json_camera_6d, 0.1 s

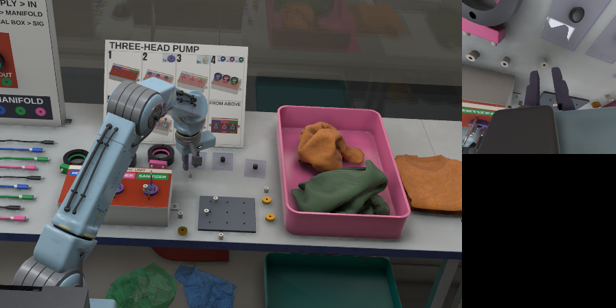R -121 31 1802, -5 79 61, 86 -27 43, 19. Camera 1177, 5 -79 -61
{"arm": {"position": [-0.121, 0.031, 1.802], "rotation": [-0.505, -0.548, 0.667, 0.862, -0.270, 0.430], "gripper": 0.019}}

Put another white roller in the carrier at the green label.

{"arm": {"position": [-0.121, 0.036, 1.809], "rotation": [-0.494, -0.554, 0.671, 0.868, -0.268, 0.418], "gripper": 0.019}}
